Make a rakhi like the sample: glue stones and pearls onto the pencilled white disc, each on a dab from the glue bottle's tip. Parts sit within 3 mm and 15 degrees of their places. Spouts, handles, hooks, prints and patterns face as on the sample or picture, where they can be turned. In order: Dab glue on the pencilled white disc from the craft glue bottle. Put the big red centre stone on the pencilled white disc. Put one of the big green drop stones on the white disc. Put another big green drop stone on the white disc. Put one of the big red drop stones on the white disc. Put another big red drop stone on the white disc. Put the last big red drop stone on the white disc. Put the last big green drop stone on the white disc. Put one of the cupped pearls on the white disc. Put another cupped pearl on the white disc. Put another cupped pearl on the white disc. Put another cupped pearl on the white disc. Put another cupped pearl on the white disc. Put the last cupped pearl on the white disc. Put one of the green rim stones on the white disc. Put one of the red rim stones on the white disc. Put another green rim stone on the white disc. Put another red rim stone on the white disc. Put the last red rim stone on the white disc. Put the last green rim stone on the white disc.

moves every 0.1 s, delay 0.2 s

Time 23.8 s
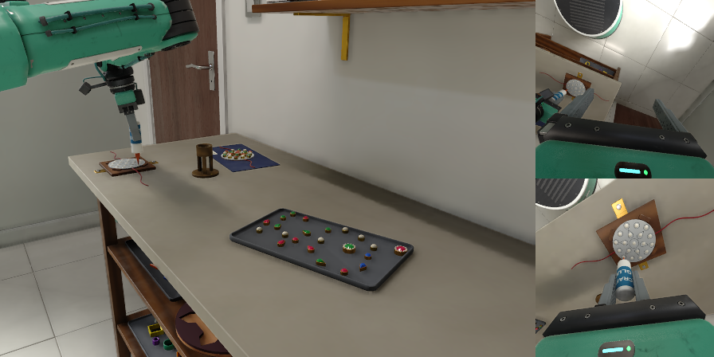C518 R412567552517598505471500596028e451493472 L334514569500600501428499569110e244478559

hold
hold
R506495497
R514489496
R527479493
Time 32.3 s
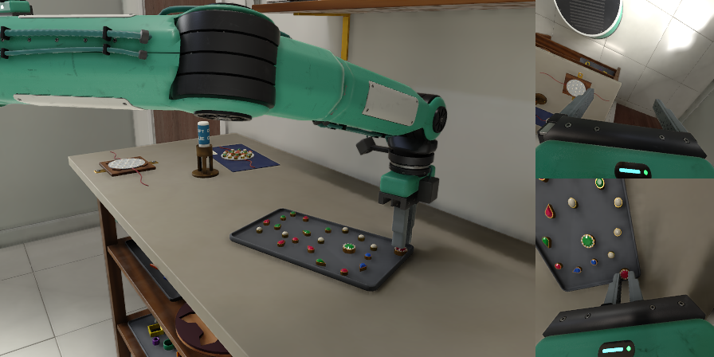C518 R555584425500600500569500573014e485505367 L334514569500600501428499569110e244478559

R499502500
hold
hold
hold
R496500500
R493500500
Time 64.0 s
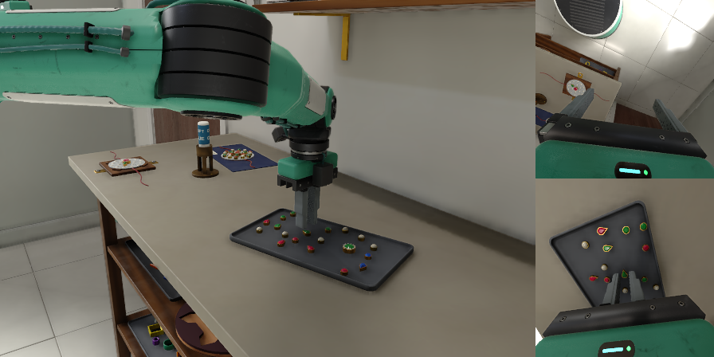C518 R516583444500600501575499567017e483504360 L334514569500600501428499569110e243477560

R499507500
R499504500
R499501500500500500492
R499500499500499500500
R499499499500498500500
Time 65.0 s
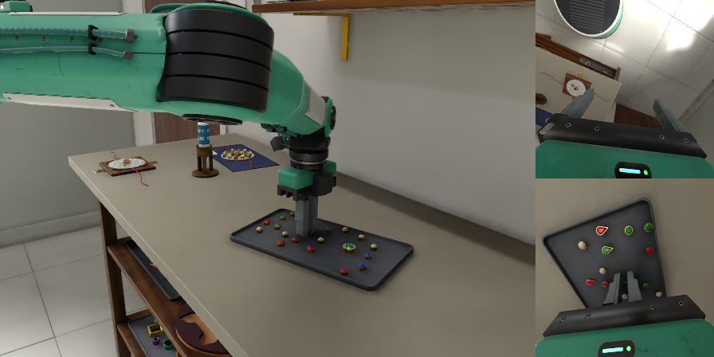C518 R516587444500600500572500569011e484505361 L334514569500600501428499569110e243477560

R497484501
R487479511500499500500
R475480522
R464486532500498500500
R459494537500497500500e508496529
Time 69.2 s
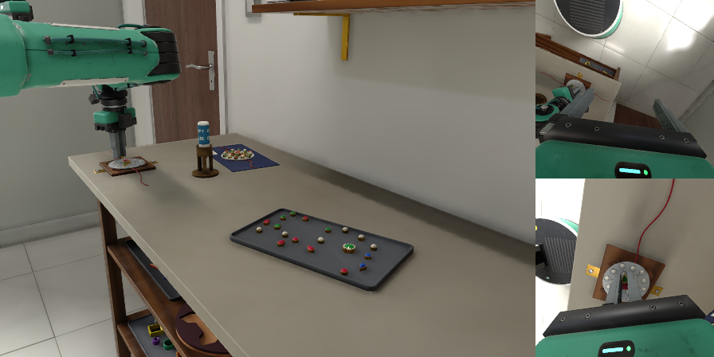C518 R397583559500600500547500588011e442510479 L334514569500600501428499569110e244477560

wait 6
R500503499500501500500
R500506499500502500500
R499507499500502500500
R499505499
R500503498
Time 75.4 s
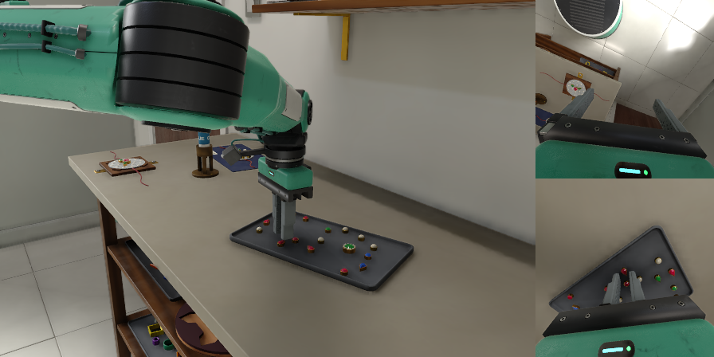C518 R505583434500600500457500590017e478504348 L334514569500600501428499569110e243476560

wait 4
R499504499e500507501 Le502504500
R499508499500501500500
R499509499
R499506500
hold
R499501500500500500492
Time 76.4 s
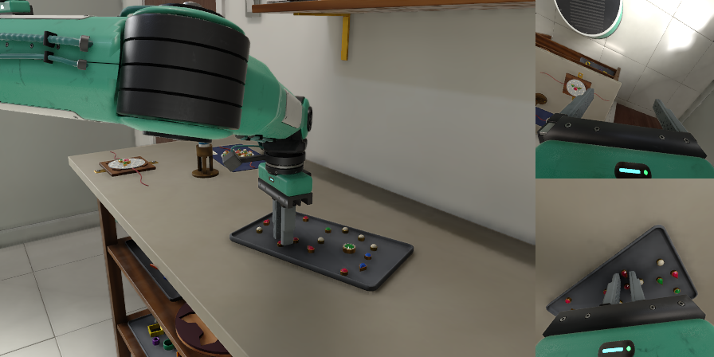C518 R505586434500600500457500591017e478506348 L334514569500600501428499569110e244478560

R500500499500499500500
R500500499500498500500
hold
hold
R500493499
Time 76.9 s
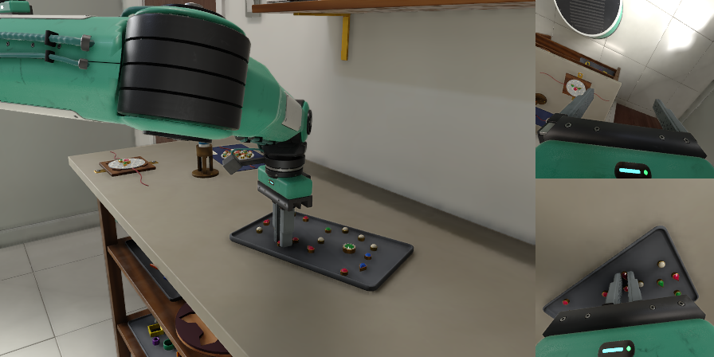C518 R505587434500600500456500590012e478506348 L334514569500600501428499569110e244478560

R498485501
R489479513500498500500
R477480526500496500500
R469486537500495500500
R465494541500493500500
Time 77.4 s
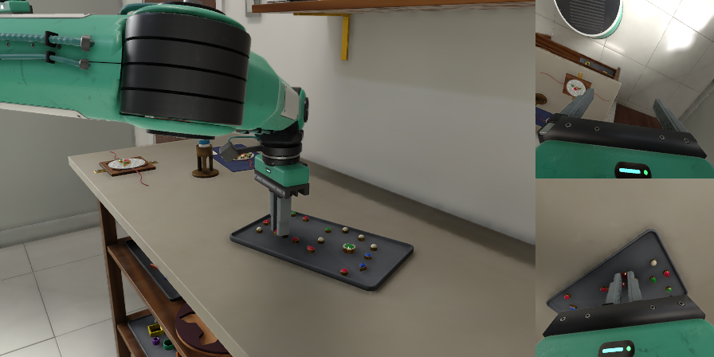C518 R502581437500600500454500589012e478506349 L334514569500600501428499569110e244478560

R463498543500492500500e514497540
R462499543500492500500e514497544
R462499544501493500500e512498546
R462499544501492500500e510500548
R463499543500492500500e508500550
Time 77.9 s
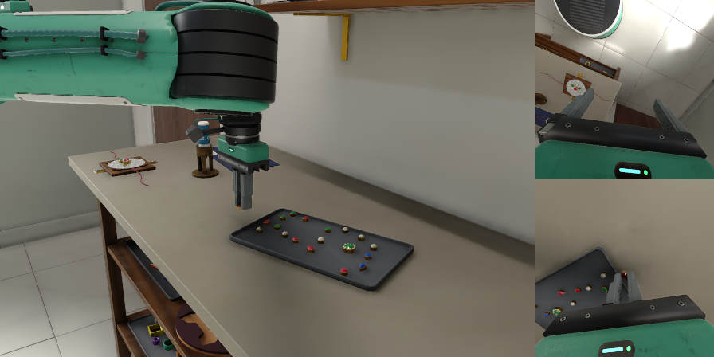C518 R485579459500600500444500583012e485504366 L334514569500600501428499569110e244477560

R463499543500492500500e505499554
R463499543500492500500
R463499543501493500500
R464499543501493500500
R464499543501492501500
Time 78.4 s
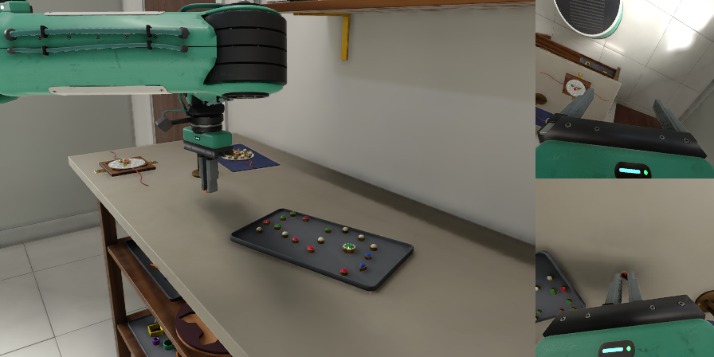C518 R466579483501600500432501574012e489504393 L334514569500600501428499569110e243478560

R463499543500492501500e490499554
R463499543500492500500
R463498543501492499500
R463498542501492500500
R464499542501492500500
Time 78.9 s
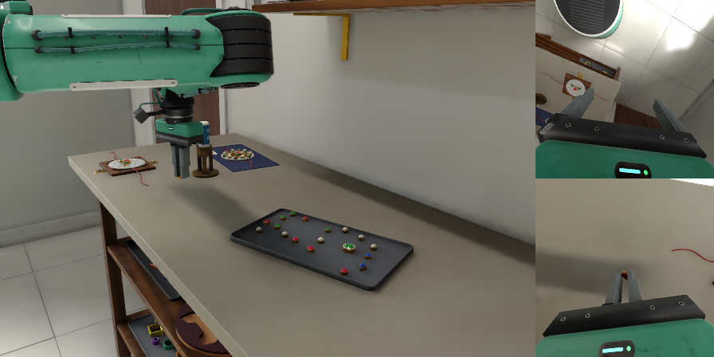C518 R448579506500600500423500564012e486504421 L334514569500600501428499569110e243478560

R464499543500492500500
R464499543500493500500
R464499543501493500500
R463499543501492500500
R463498543501492500500
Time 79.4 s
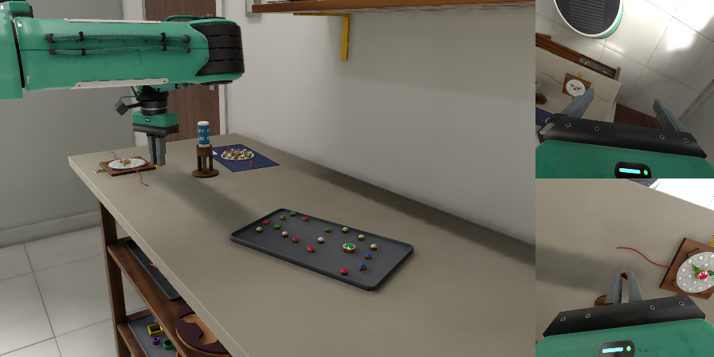C518 R429579530500600499415500552012e474507447 L334514569500600501428499569110e243478560

R463498543501492500500
R464499542501492500500
R467500539501492500500
R470501535501493500500
R478503526501493500500
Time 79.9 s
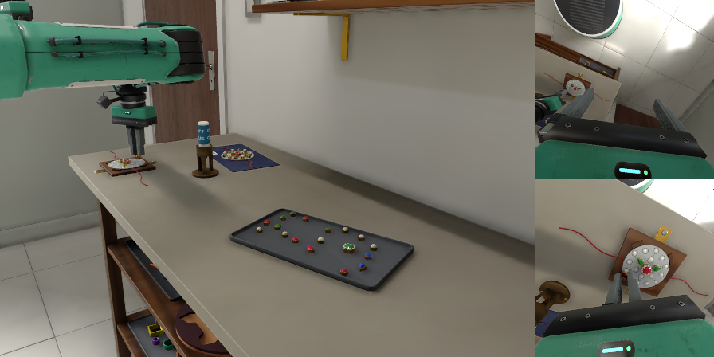C518 R412579551500600500409500541012e455509470 L334514569500600501428499569110e244478560

R487505515501494500500
R496506506501496500500
R500506501
R501504499
hold
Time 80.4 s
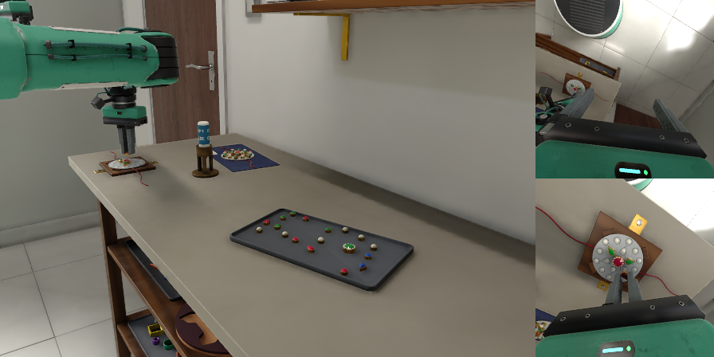C518 R403581563500600500405500530012e442512479 L334514569500600501428499569110e244477560

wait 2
R500499498
hold
R500499497
hold
R501499497
R501499498
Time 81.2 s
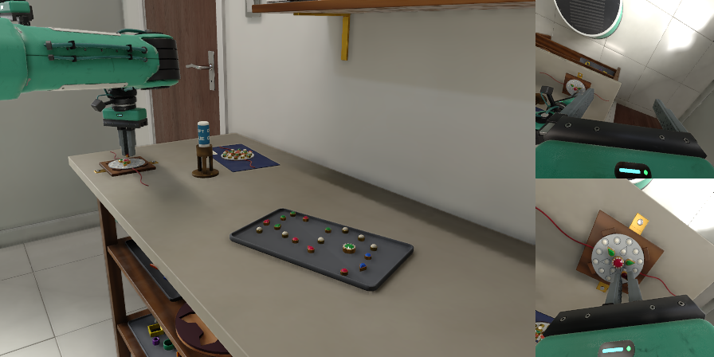C518 R403582563500600500405500530012e442513479 L334514569500600501428499569110e244477560

hold
hold
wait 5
R500503498
R500506497500499500500
R501507498
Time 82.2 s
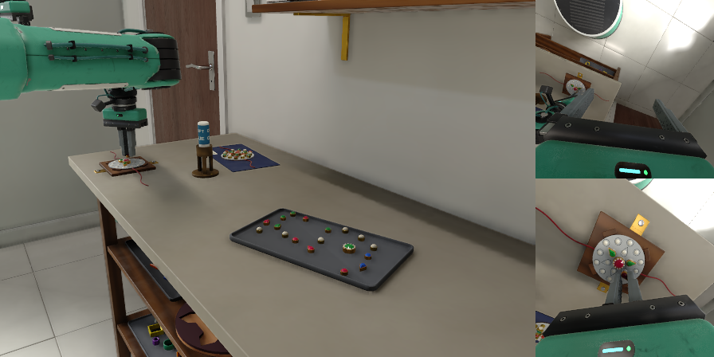C518 R403582563500600500405500530012e442513479 L334514569500600501428499569110e244477560

R501505499
R500503499
R499501498500500500503
hold
hold
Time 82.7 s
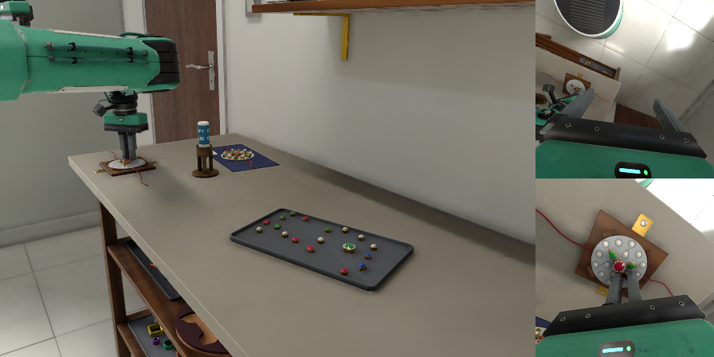C518 R403585562500600500404500530013e442514479 L334514569500600501428499569110e244477560

hold
R501491498
R503485496
R514482485
R527485471500501500500e534486477
R537490461
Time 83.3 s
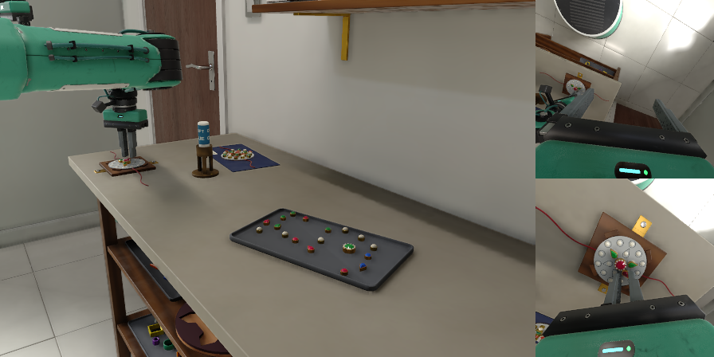C518 R403583562500600500404500529015e443513479 L334514569500600501428499569110e244477560

R540496458500502500503
R540500457500502500500
R540500457500502500500
R539499457499502500500
R540499456499502500500
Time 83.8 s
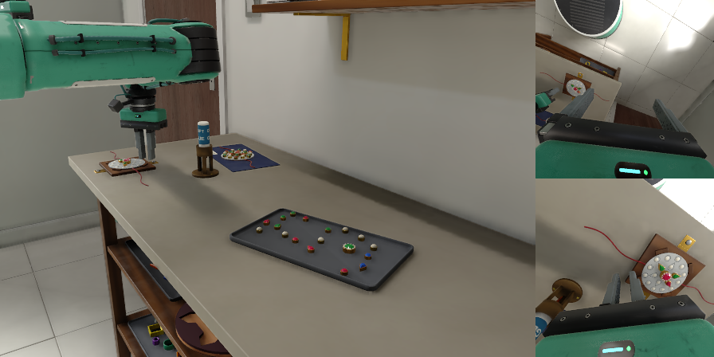C518 R422579541500600501405500532018e463508462 L334514569500600501428499569110e244478559

R540500456
R540500457500502500500
R540500457
R539500457499502500500
R539500457499502500500e518497453
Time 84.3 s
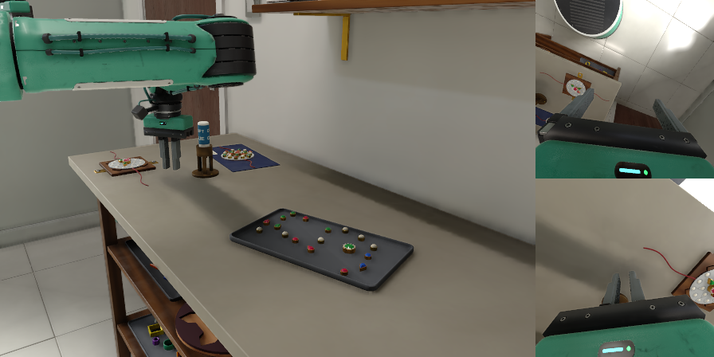C518 R440579521500600501406500535018e479506438 L334514569500600501428499569110e243478559

R540499458500502500500e515497451
R540499458500502500500e512498450
R540500457500502500500e509499452
R540500457500502500500e507499450
R540499457500502500500e504499451
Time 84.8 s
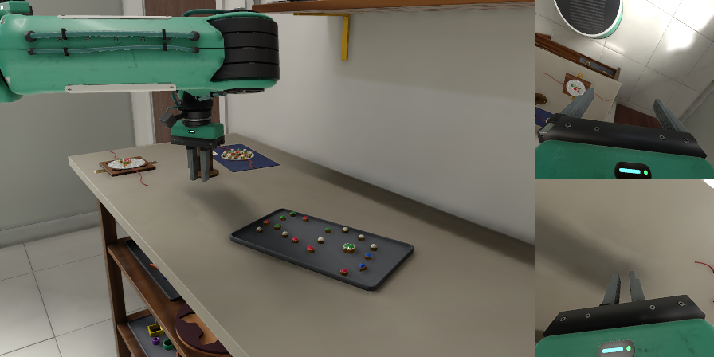C518 R462579497500600501408500538018e488505412 L334514569500600501428499569110e243478559

R540499457499502500500e501499454
R539500458499502500500e499499457
R539500458500502500500e497501456
R539500458500502500500e495500458
R537501461
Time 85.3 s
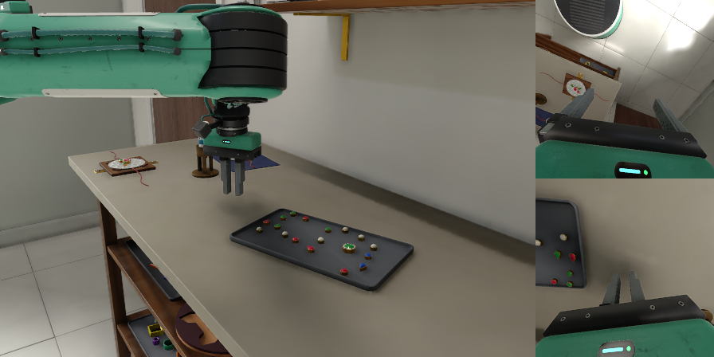C518 R483580475500600500409500542018e489504386 L334514569500600501428499569110e243478560

R531503466500502500500
R522506477
R512509486499502500500
R505506494
R501502498
